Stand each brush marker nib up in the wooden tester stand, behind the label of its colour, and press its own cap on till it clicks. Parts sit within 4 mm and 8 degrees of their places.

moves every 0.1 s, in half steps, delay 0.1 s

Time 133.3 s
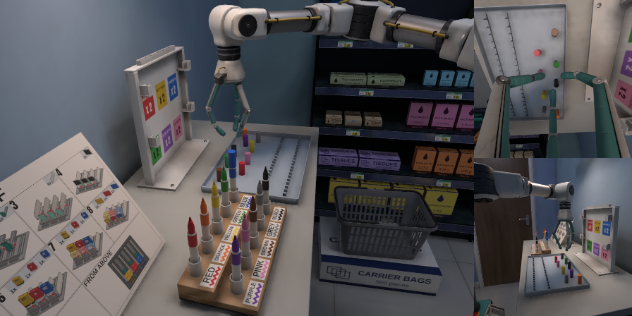C528 R491596475500600499432501574038t500474699i522513699m478513699e582525494

R500554536503502501500
R502540513
hold
hold
R502500496
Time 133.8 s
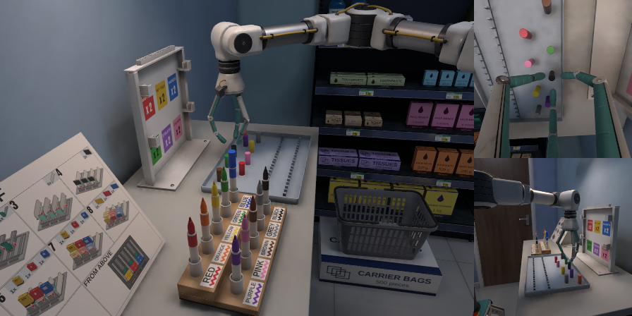C528 R491606484501600500433500574038t500474699i522513699m478513699e583530495

hold
hold
R503518498t500505500i496498500m504498500
R503536498t500510500i491495500m509495500
R503542498t500511500i490495500m510494500
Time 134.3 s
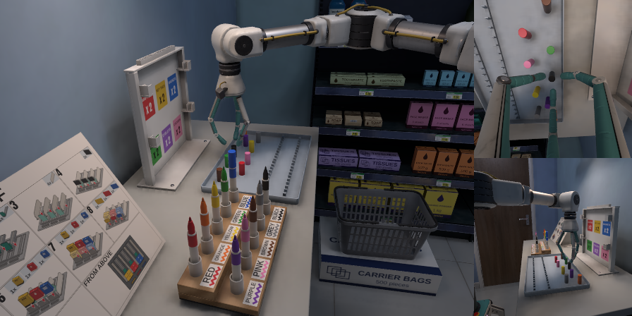C528 R491608484500600500433500574034t500477699i520512699m480512699e583530495

R501530497t500502499i497498499m503498499
R501514497t500509497i488493496m512493496
Rt500499500i501500500m499500500
Rt500507499i491495498m509495498
Rt500514495i483490493m518490493
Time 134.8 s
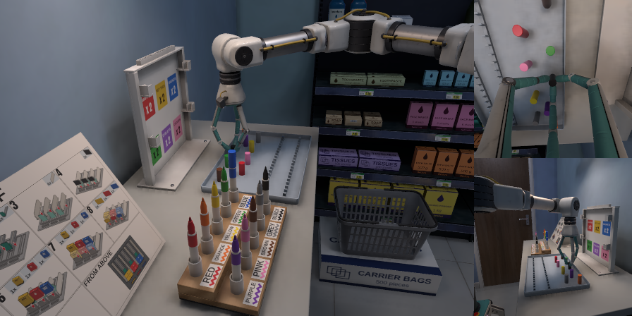C528 R491613484500600500433500574014t500485698i511506698m489507698e582533495

Rt500521492i476486488m525486488
Ri477486489m523486489
R503488498t500518493
R502468496m522485489e499486498
R505444485e502474499
R509424463
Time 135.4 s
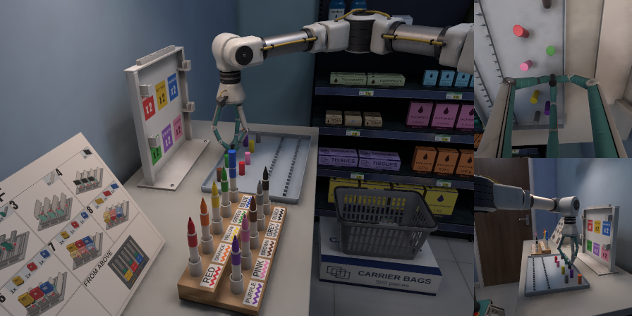C528 R491612484500600500433500574010t500487697i509506698m491506698e583533495

R518422433
R526426401
R532436381
R534442370e491472489
R535444364e488470486
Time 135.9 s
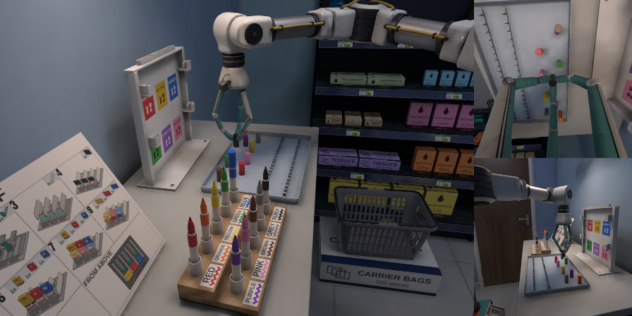C528 R494598471500600500433500574010t500487697i509506698m491506698e583526495

R535444364e483470482
R535444364e477470477
R534446365e471470471
R534446365e468466466
R535446364
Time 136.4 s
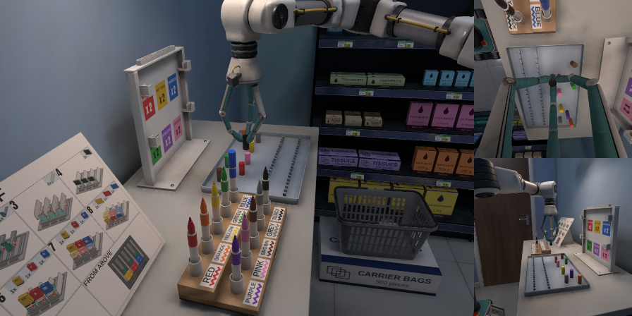C528 R501588444500600501433499574010t500487697i509506698m491506698e580520491

R535446364
R535444364
R534452373
R529462390m522484489
R523480418
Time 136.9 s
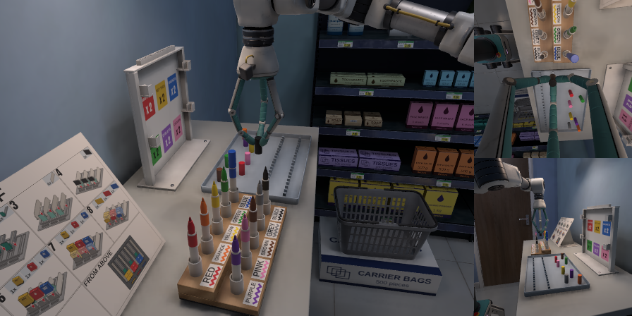C528 R508577418500600501433500574010t500487697i509506698m491506698e572512482

R514500452e488496486
R506510477i479485490e496504498
Re499506503
R502506496
hold
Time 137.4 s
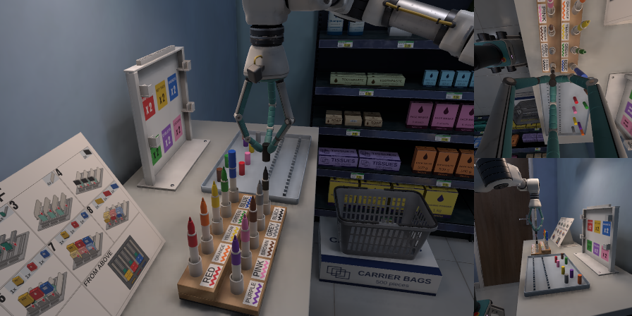C528 R510576407500600500433500574010t500487698i509506698m491506698e569510477

hold
hold
R501504497
R499512498
R501528497
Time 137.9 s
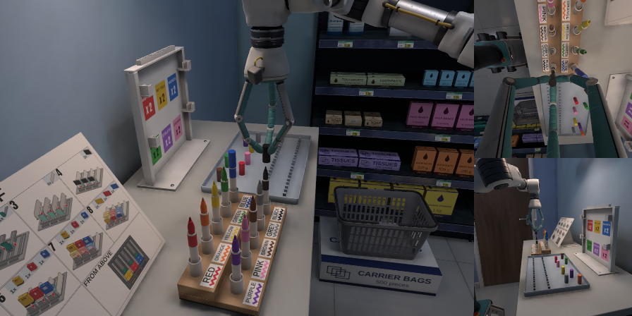C528 R510577407500600500433500574010t500487698i509506698m491506698e568511478

R502538499
R503546498
R501546497
R501542497
R502534496e501514504
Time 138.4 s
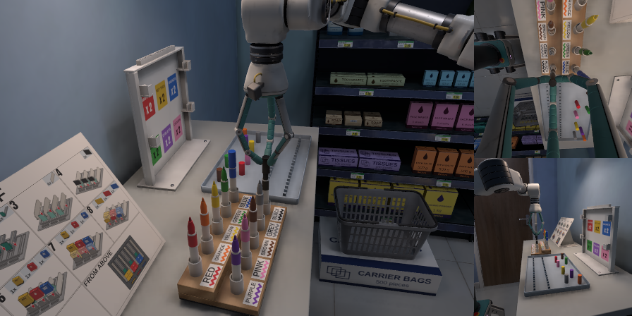C528 R510584407500600500433500574010t500487698i509506698m491506698e568515478

R503524498
hold
hold
hold
hold
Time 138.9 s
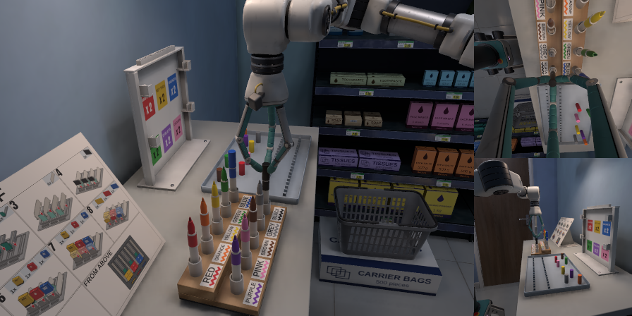C528 R510588407500600500433500574010t500487697i510506697m491506697e568516478

hold
R502506499t500509497i489492495m511492495
R502502499t500501500i500500501m500500501
R502496499t500499500i501501500m499500500
R503486498t500499500i501501500m499501500
R502466499500498500500t500498500i501501500m499501500
R499448503t500498500i502501500m498501500
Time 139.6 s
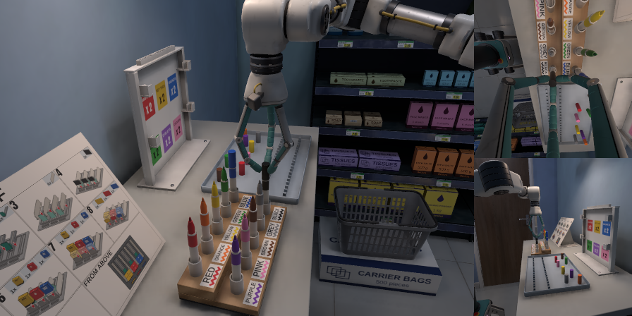C528 R510588407500600500433500574014t500485698i511507698m489507698e568516478

R489444531500496500500t500490501i509505501m491505501
R478456562500496500500i509505501m490505501
R465478597500494500500t500493501i508504501
R456498620500494500500t500498501m496502501
R451512633500494500500e534522540
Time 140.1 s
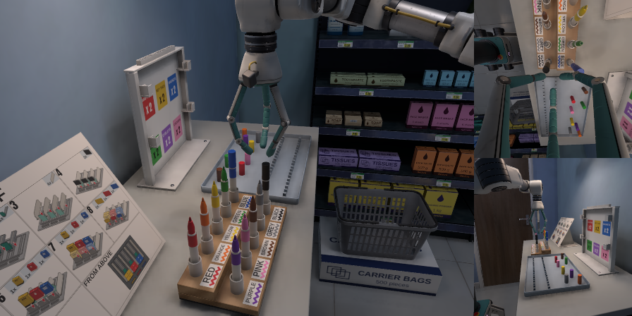C528 R507579415500600500431500573035t500475699i520512699m479512699e571513481

R449518637500494500500e530522535
R449518637501494502500e523522528
R449520637t500499500e517524522
R450522636503494501500e510524515
R451528633503494501500e504524509
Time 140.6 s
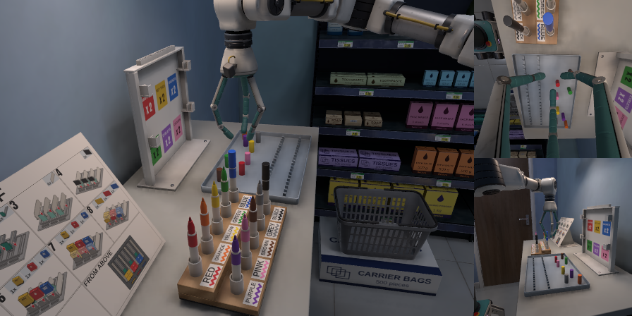C528 R496583443500600499428501570038t500474699i522513699m478513700e576518488

R455550621
R462574602501494502500
R475594571
R486598540501496502500
R497582517
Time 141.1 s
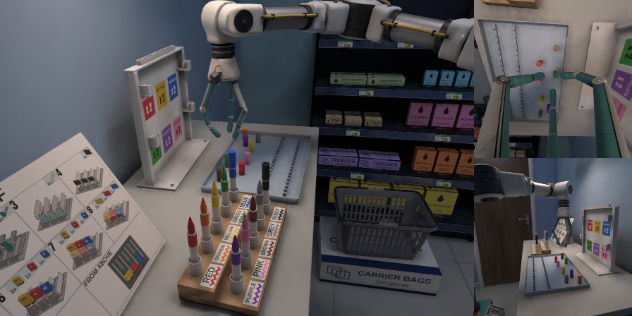C528 R487594466501600499426501567039t500473700i522513699m478513700e577525490

R501560504
R502534499
hold
hold
hold
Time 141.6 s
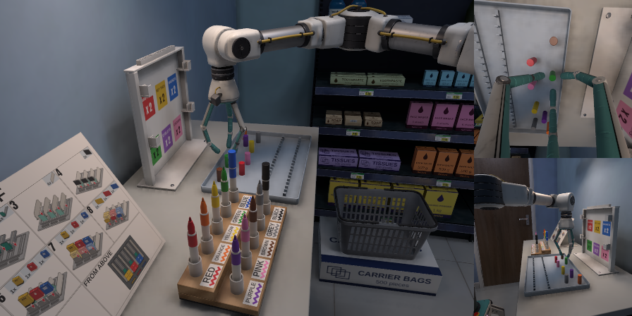C528 R487607469500600500425500566039t500473700i522513699m478513700e577531490

hold
R501520497t500506500i496498500m505497500e495506496
R501538497t500511500i491495500m510494500
R502542499t500512500i490494500m510494500
R502530499t500505499i493496499m507496498
R502514499t500501500i499500500m502499500
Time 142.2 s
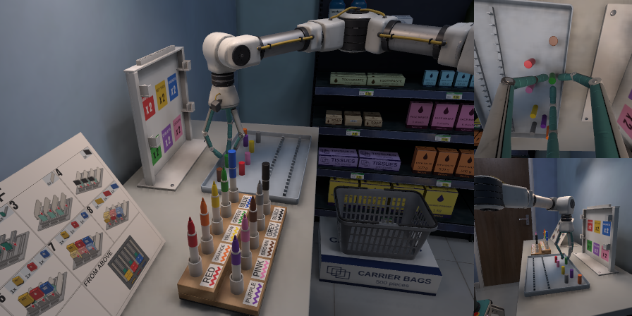C528 R486611469500600500425500566020t500484700i514508699m486508700e576532490

Rt500502499i498499499m503498499
Rt500510497i490494496m511494496
Rt500517494i480488492m520488491
Rt500521492i474485488m525485488
Rt500519493m524486489
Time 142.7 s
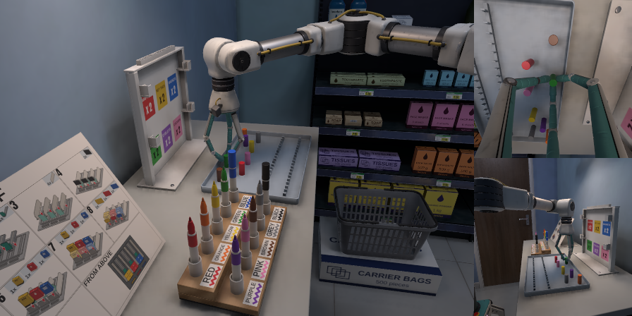C528 R486614469500600500425500566011t500488698i511507698m490506698e576533490

R502486496t500517494i477486490m523488490
R502468496t500516494i479486490m522489490
R501442487t500515495i479487491m522490491
R502418470i480487491m521490491
R503406443i479487491e488460486
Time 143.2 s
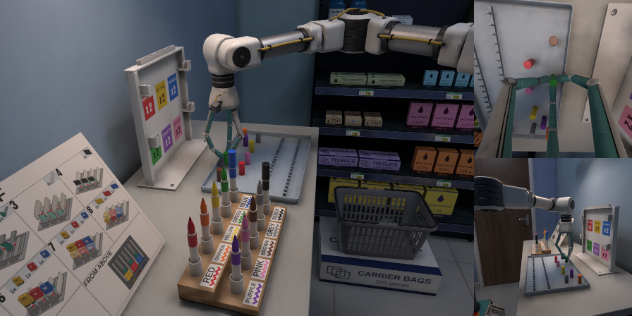C528 R487610468500600500425500566011t500488698i511507698m491505698e577532490

R504406416e480454477
R504408397t500514495i480488491m520490491
R506410386m519490492
R505410384t500513496i481489492
R506412381i480488491
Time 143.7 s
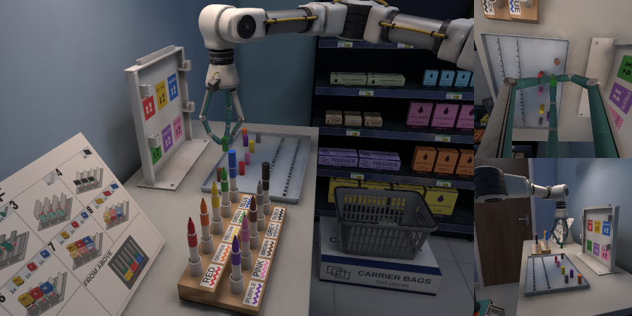C528 R487592453500600500425500566011t500488698i511507698m491506698e573523486

R504412382e464454449
R506414381i481489492m519491493e463450443
R506412381
R506412381t500512496i482490493m517492493
R506412381t500511496i483490493m516492493
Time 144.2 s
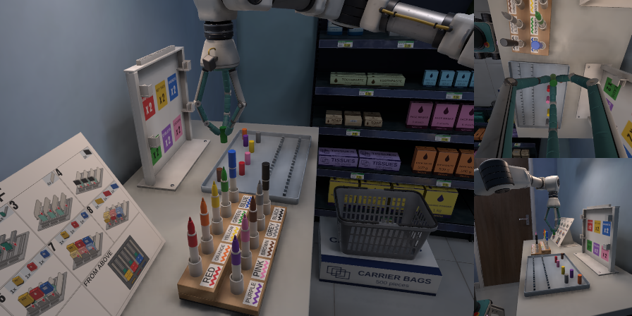C528 R488575430500600500425500566011t500488698i511507698m491506699e567513476

R504414382t500510497i484491494m515493494
R505434384t500509497i485491494m514494494
R506470386e468476433
R507516405i486492494
R504552437t500508498m513494495
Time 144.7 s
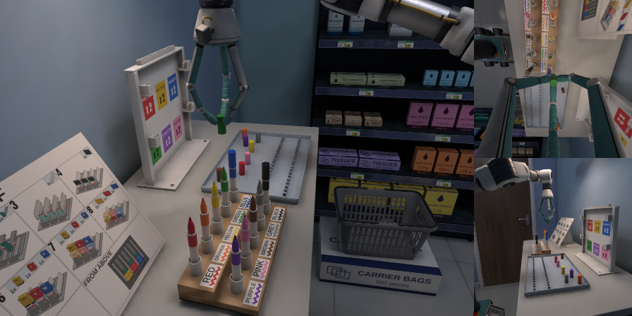C528 R488560406500600500425500566011t500488698i511507699m491506699e560505462

R502564467i484491494m514494495
R502558489t500509497
R502538496i486492494m513494495
Rt500508497i487493495m512495495
Rt500507498m512495496
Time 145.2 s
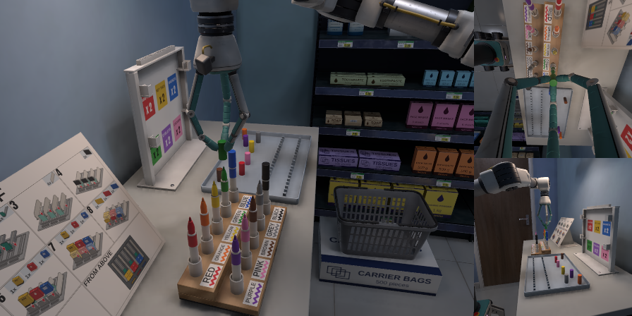C528 R489571399500600500425500566011t500488699i511507699m491506699e557509460

hold
R501500497i486493494m512495495
Ri487493495
hold
hold
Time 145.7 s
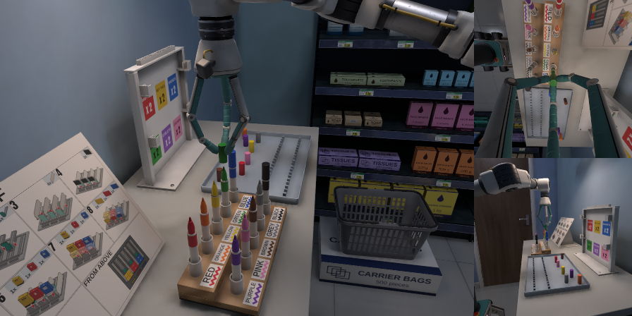C528 R489572399500600500425500566012t500488699i511507699m491506699e557510460

R502504499
R502510499
R502526499
R503538498
R503546498
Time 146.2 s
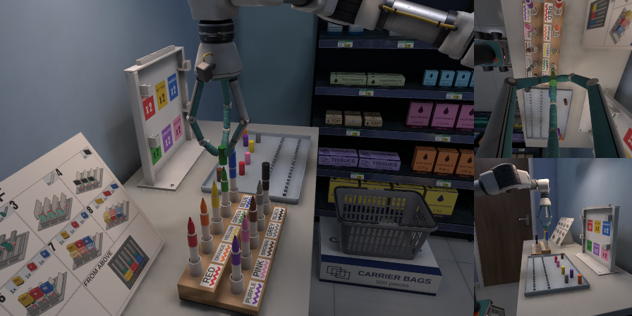C528 R489574399500600500425500566012t500488699i511507699m491506699e557511460

R503546498
R502542499
R502534499e498516504
R502522499e498508501
R503512498
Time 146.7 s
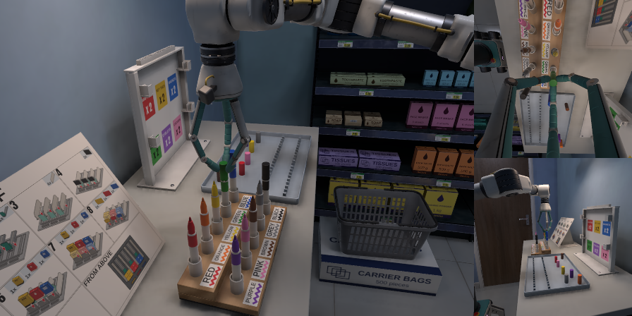C528 R489582399500600500425500566011t500488699i511507699m491506698e556515461

Rt500509497i485492494m513494496
Ri484492494m514494495
Rt500510497m515493495
Ri483491493m516493494
R502506499t500505498i491495497m508496497
R502504499t500499500i500499500m500500501
R502498499i501500500m499501500
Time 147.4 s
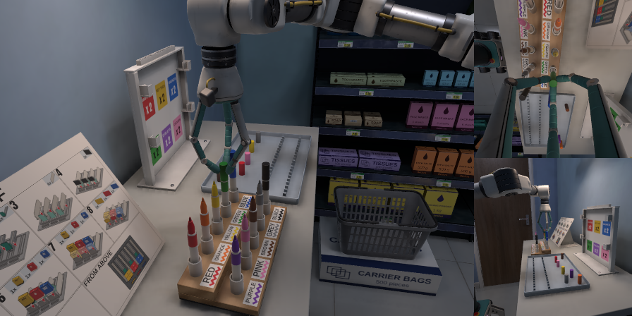C528 R489583399499600500425500566012t500488698i511507698m490506698e556515462

R502490499t500498500i501501500m499501500
R503474498t500498500i501501500m498501500
R503454498500502500500t500497500i502501500m498501500
R505446516500504500500t500491500i508504500m492505500
R512448547500506500500t500490501i508505501m490505501
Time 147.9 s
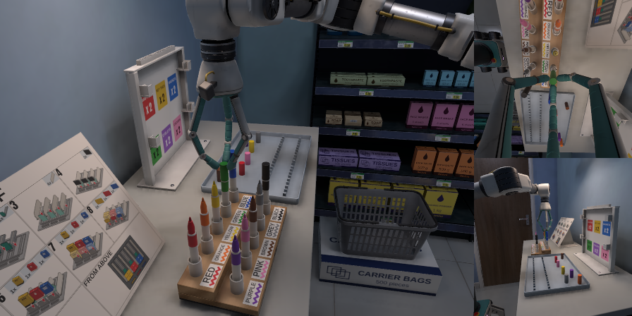C528 R489579399500600500425500567019t500484698i514509699m487508699e557514461

R520466585500508500500i507504501
R525486615500508500500e552498579
R530504633502508499500t500499500m498501500
R532512639502508499500t500499500
R533516641502508499500
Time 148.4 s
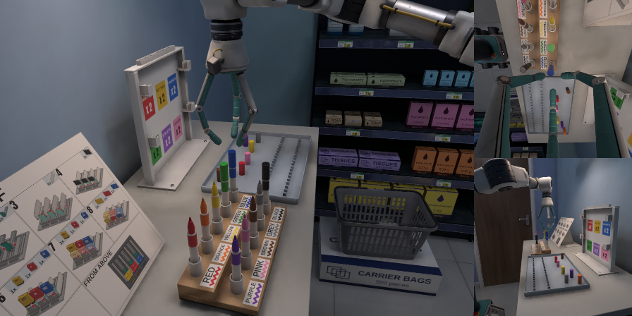C528 R493575419500600500429500570038t500474699i522513700m478513700e564511473

R530516641500508500500
R530516641500508500500e571522575
R530518641500508500500e568522568
R531518642502510499500e568516560
R531518642502510499500
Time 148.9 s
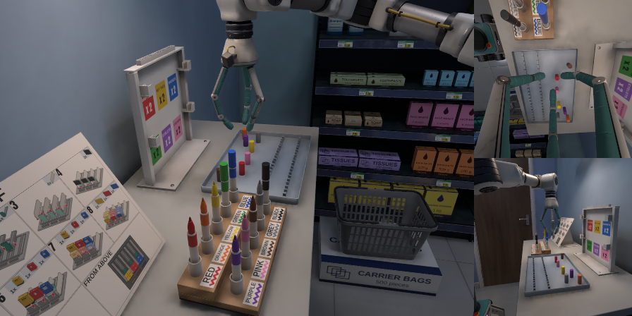C528 R498579448500600499433501574039t500474699i522513700m477513700e578516489

R531516642502510499500
R531516642503508501500
R531516642503508501500
R531516642500508500500e556518535
R531516642500508500500
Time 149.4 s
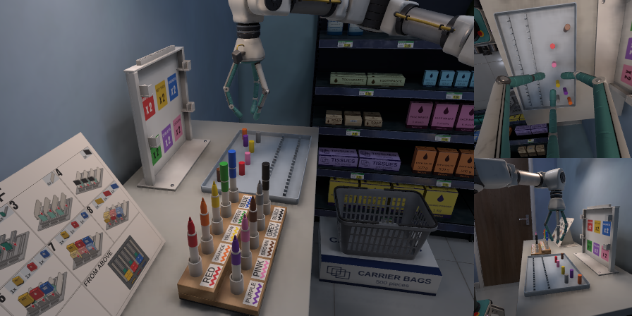C528 R504583477500600500438500578039t500474699i522513700m477513700e592520500

R532520639500508500500
R529536632503508501500
R526562619503510501500
R522584591
R514596558502508499500
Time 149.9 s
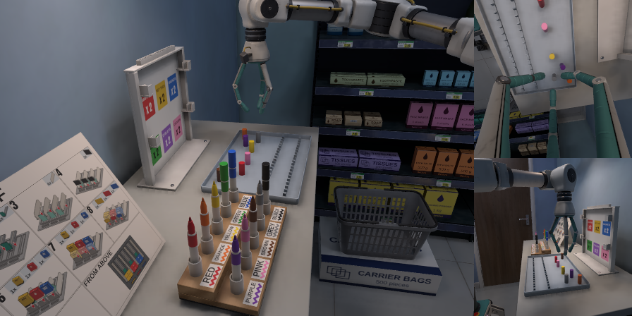C528 R509590504500600499443500582039t500474699i522513700m477513700e601524505

R509590528e508528504
R504572509e501522502
R503546501
R502522496
R502508496
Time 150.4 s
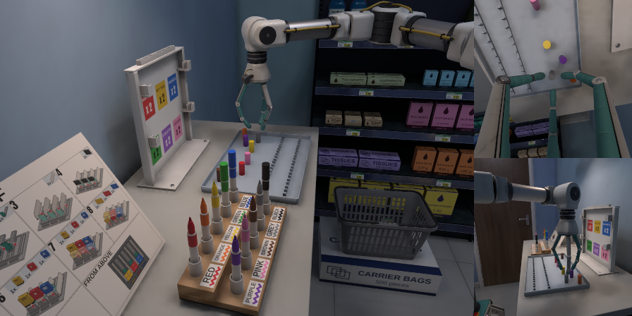C528 R511606510501600500445501583039t500474699i522513700m477513700e603530506

hold
hold
hold
R502518496t500505500i495497500m505497500
R502536496t500511500i490494500m510494500
R503542498t500512500i490494500m510494500
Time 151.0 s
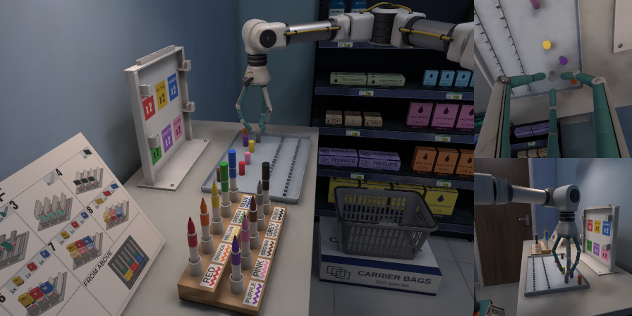C528 R511608510500600500445500583033t500477699i520512700m480512700e603531507

R503530498t500505499i493496498m507496498
Rt500501500i499499500m501499500
R502504496t500503499i497498499m503498499
Rt500511497i488493496m512494496
Rt500518494i479488491m521488491
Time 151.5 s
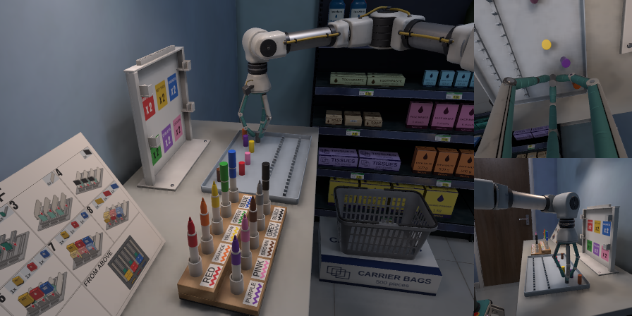C528 R511613510500600500445500583014t500486699i511507699m488507699e603533507

Rt500520493i476486489m524486489
Rt500517494i479487490m521487490
R502486499t500518493i477485489m524485489
R501468497t500519492i476484488m524484488
R502444484
R500426460
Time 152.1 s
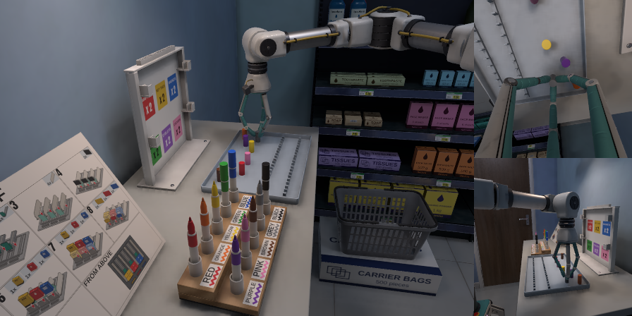C528 R511612510501600500445500583010t500488698i510506698m490506698e603533507

R499422429e495474496
R496430400e488474493
R496440378500500500500e482476490
R495448369e474474486
R498452365
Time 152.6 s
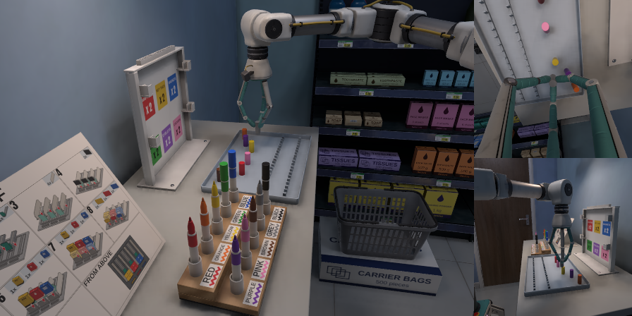C528 R510599496500600500445500583010t500488698i510506698m490506698e602528506

R497452364
R497454364
R495454365
R496452366e451474470
R496452366e448468465
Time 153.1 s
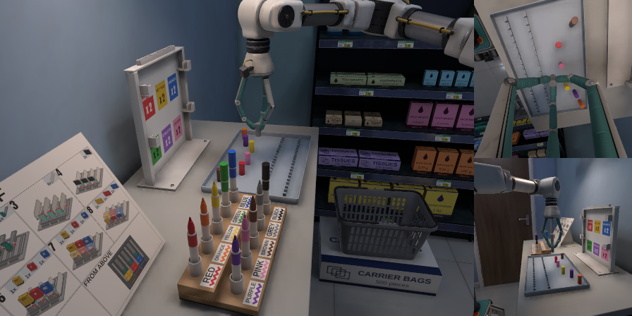C528 R509590469500600500445500584010t500488698i510506698m490506698e595523502

R497452364
R497454364
R497452364
R498452365
R498452365e444464444
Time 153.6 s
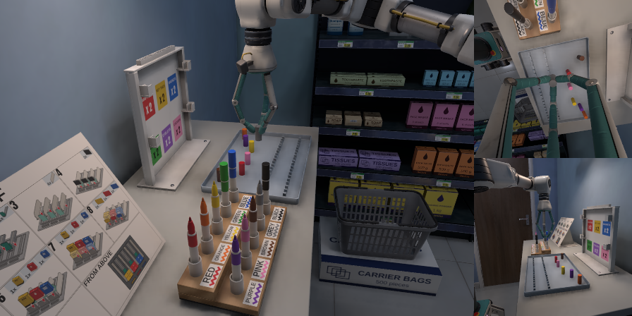C528 R508581442500600500445500584010t500488698i510506698m490506698e584516493

R496454366
R495452365
R495452365
R495458365t500519493i476483487m524483488
R497466364e445470416
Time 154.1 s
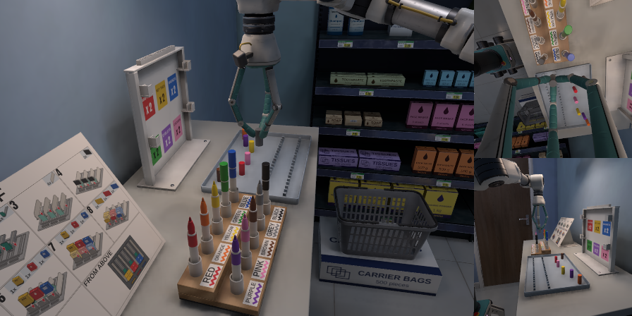C528 R507572416500600500445500584010t500488698i510506698m490506698e571509480

R499492381
R499528415
R500550452
R503550479498500501500
R502536492
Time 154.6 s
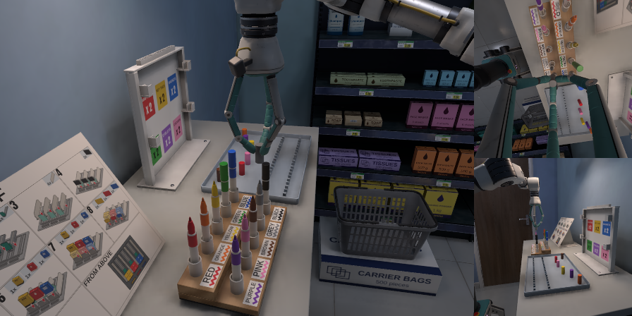C528 R506572395501600500445500584010t500488698i509506698m490506698e562506467

hold
hold
hold
hold
R502504496
R502512496
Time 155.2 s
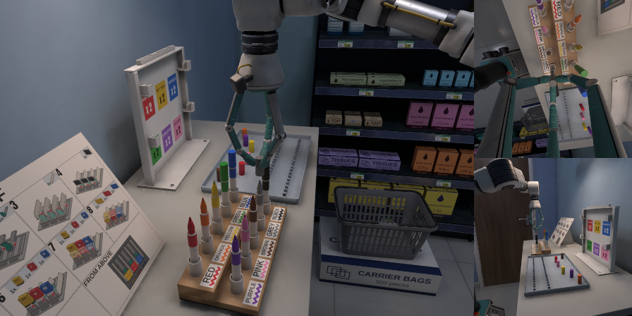C528 R506577394500600500445500584010t500488698i509506698m490506698e561509467

R502526496
R502538496
R502546496
R502546496
R501540497
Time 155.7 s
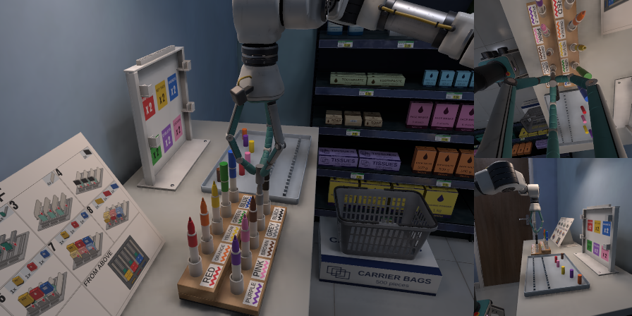C528 R506582394500600500445500584010t500488698i509506698m490506698e561512468

R502534499
R502524499
hold
hold
hold
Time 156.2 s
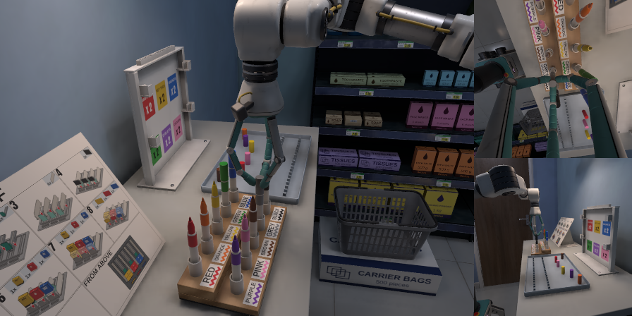C528 R506588393500600500445500583010t500488698i509506698m490506698e560515468

R501506497t500515495i483488492m518487492
R502502496t500505499i494496498m506495498
R502494496t500499500i501500500m499500500
R503484498t500499500i501501500m499501500e503486498
R502466499t500499500i501501500m499501500
R502444499500498500500t500498500i501501500m498501500
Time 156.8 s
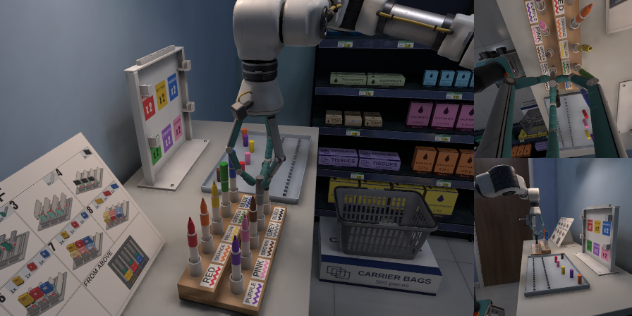C528 R506587393500600500445500584015t500486699i511507698m488507699e560515468

R502418496500496500500t500494500i505503500m494503500
R502402503t500489500i510505500m491505500
R500418533500496500500t500491501i509505501m492505501
R501448571502496499500i506503501
R501490604502494499500
